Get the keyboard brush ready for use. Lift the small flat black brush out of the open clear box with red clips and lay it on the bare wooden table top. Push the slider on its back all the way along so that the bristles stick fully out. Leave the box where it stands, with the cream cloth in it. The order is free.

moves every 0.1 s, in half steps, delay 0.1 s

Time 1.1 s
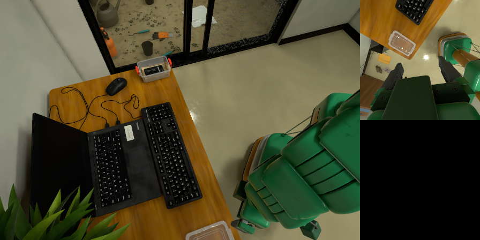C562 R539637265500600500545499589094e588532295

hold
R498500504
R495502512500498502500
R488504525500496502500
R481508541500494504496
R472512558500492506500
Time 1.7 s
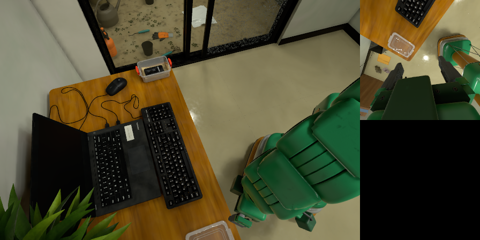C562 R537638271499600500543501590090e587532299

R467514572500490506500
R462516585500488506500
R459518591499488508495
R455518593499488510500
R455518595499486510497
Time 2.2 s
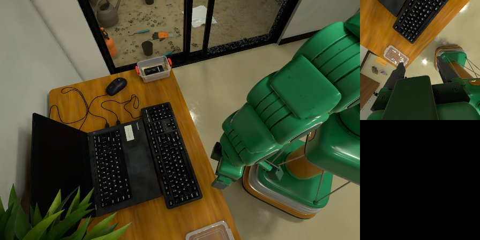C562 R526643293492600498533504594085e581534316

R455518593499486510500
R457520593499488510500
R459520595499488508500
R457520595501486508495
R455518595501486510500
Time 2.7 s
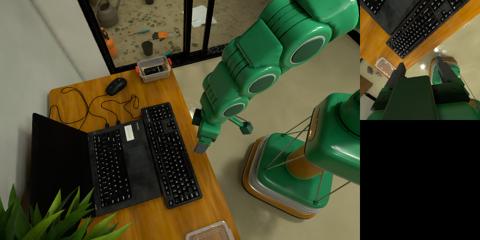C562 R514648319485599495520508598077e575539337

R455520595499486510500
R457520595499488510500e484530587
R457520593499488510495
R457520593499486508500
R455520595501486508500
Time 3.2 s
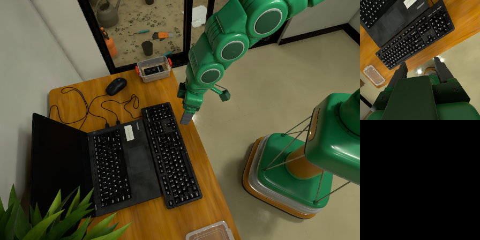C562 R502654344478597491506511599072e570547361

R455520595501488510500
R457520593499488510495
R455518595499488510500
R457520593501488510500
R457522591501486510500
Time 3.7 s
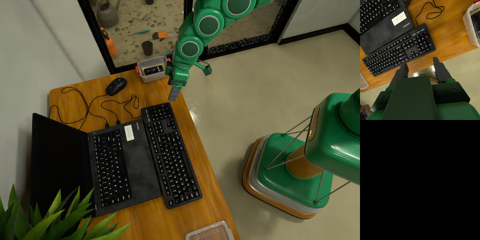C562 R490659370472595487493512599067e567559379

R457520593501486510495
R455518593501488510500
R457522591501488508500
R457520589501488508493e462546523
R458518587501488510500e459536537
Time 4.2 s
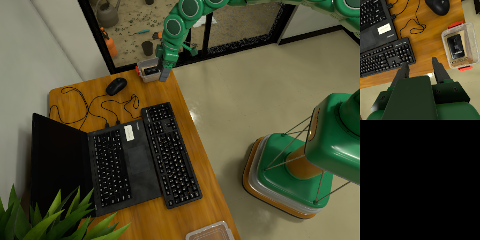C562 R479665395467592482479512597055e560573388

R458516587501490510500e458534547
R458518581501490508500e460536551
R463516573499490508500e466540550
R470514560499490508500e475546538
R477512546500494506500
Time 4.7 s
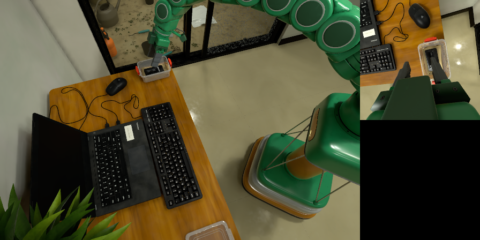C562 R469669416463590478469511594055e550584400

R482506529500496504500
R489504515
R496500506500498502500
hold
hold
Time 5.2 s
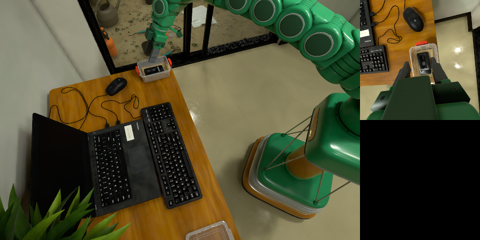C562 R466670420462589476466510594055e547589402

hold
R500510500
R500522500500502500500
R502536502
R504546502502502502500
R504552504502504502500
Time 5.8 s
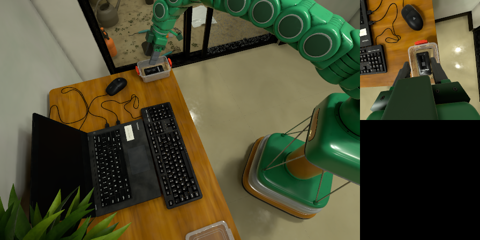C562 R467676421461589477467510594055e547593403

R502550502
R502544500
R502538500
R502530500
R500522498
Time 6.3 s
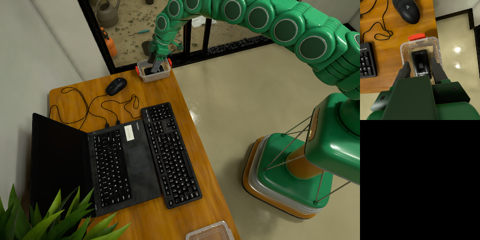C562 R467688421460589478468509594055e546600403

R500516498
R500512498
R502508500
hold
hold
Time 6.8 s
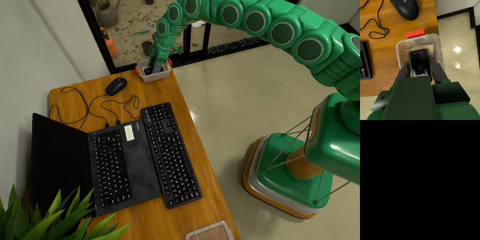C562 R467692421460589478468509594055e546602403

hold
R500498500500500500488
hold
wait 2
R500500498500500498500
R500498498502500496493
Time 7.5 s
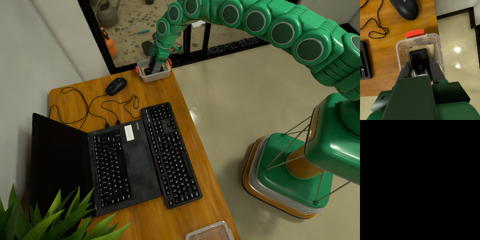C562 R467692421461589478468509594048e546601403

R500494500503500490504
R498490500505498484500
R496484502508498478500
R498482500508498473500
R498484500510498473500e457530481
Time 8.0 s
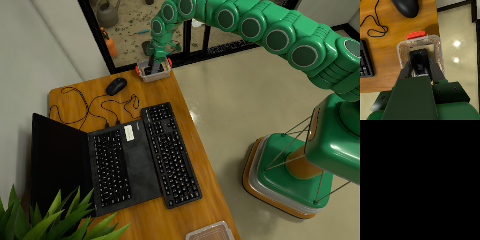C562 R467689421474595482469510594048e538605399

R498484500510498477500e465528491
R500486500506498478500e470538502
R504472498503498484500e483510511
R504450498e501466514
R506450502e509454515
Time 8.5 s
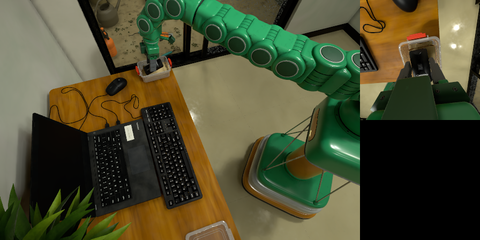C562 R467683420492599488469509595048e533606399

R504464502e509466513
R502482502e505482508
hold
hold
hold
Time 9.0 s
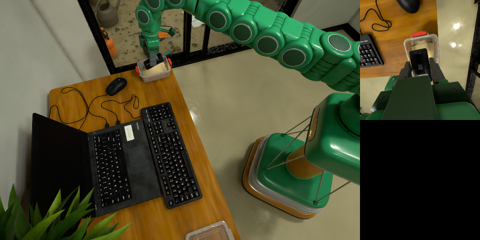C562 R468676421492599487469510595048e534601400

R501498492500500504500
R505498482500500506500
R510498471497500510500e522442480
R511496463497502514500e528442474
R513496455497502516500e534448470
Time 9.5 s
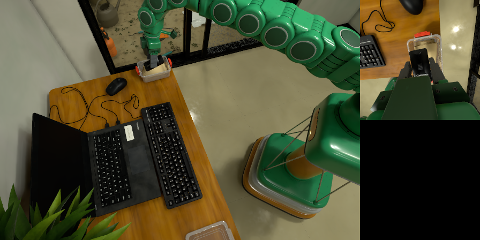C562 R469677416486598486468509594048e538590397

R516496447497500518500e542452471
R517496439495500520500e550458476
R519504435494502522500e553470484
R517510439494502522500
R514526447495500518500
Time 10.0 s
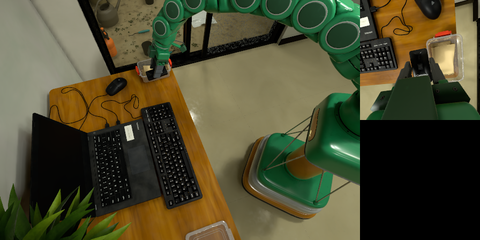C562 R474677400468593482468507595048e552580391

R510542471
R505558492
R502562498
R500554500500500502500
R500538500
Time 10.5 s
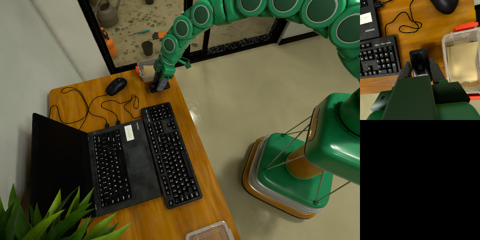C562 R475690395462591480468507594048e552589392

R502524502
R502516500
R500512500
hold
hold
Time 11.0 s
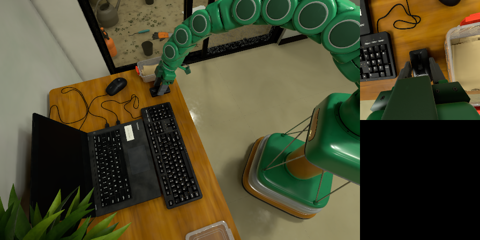C562 R475696395461590481468506594048e551591392

R500500500500500500500
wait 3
R500500500500500500510
R500500500500500500507
hold
hold
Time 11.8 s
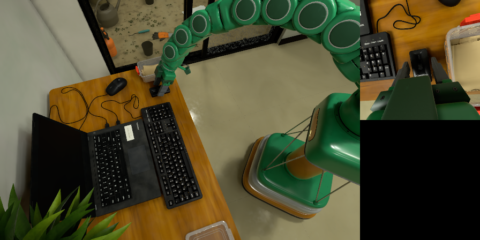C562 R475696395461590481468506594055e551591392

R502496500
R502484500
R500474500502500498480
R496476500508500501500
R494484498512500505500
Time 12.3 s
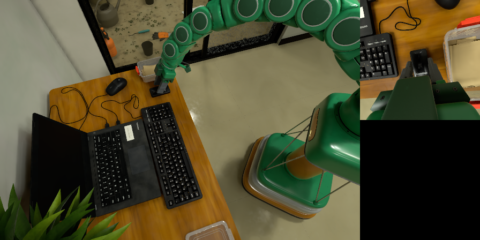C562 R475692395461591483468504595035e552588391

hold
hold
R500500500500500500465
hold
hold
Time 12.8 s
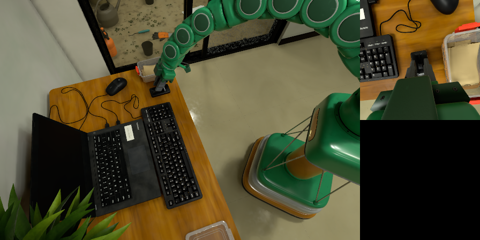C562 R474691394460590486468500595007e552586390

hold
hold
hold
R502502500
R502510500
R502518498500502500500
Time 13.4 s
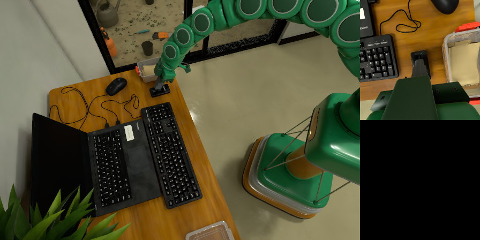C562 R474692394460590486468500595000e552587390

R502520498
R500516500
hold
R500512498
R498510498
R494508498
R488508495
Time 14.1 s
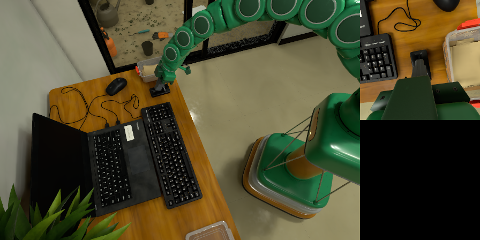C562 R474693394459590487469500595000e551588390

R484508493
R482508493
R480508493
R480508493
R482506493
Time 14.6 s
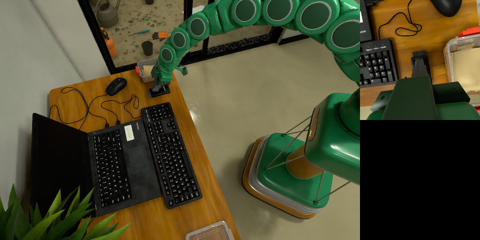C562 R470693393460590486469500595000e548590387

R486508495
R490508495
hold
R496508498
hold
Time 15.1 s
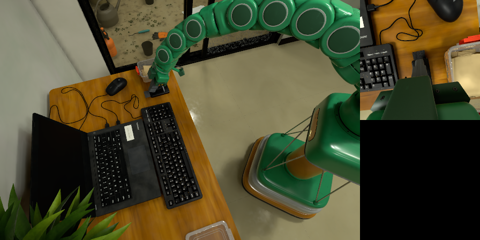C562 R468693392460591487469500595000e546590386

hold
R496498498
R498484498500500500515
R502460500
R510438505500500500540
R518420507500500500540
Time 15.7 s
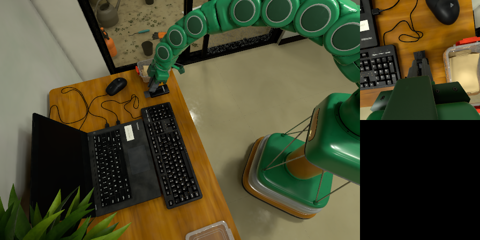C562 R468686392460591487469500595028e549584386

R524410506500500500540
R526418506500500498540
R522428508500498498538
R516450507
R510470503498500500500
